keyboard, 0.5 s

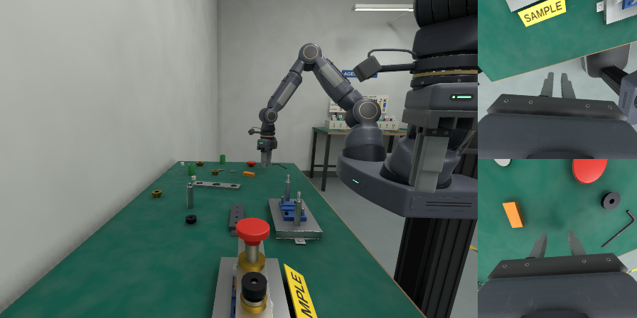R 131 271 1032, 0 100 0, 53 0 85, 42. L 249 97 292, 0 100 0, 39 0 92, 15. Base. Camera 314, 0 23 97, 100 -1 0

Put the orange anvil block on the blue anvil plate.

R> a1 s1 L> a1 f1 B 57 34 0.6
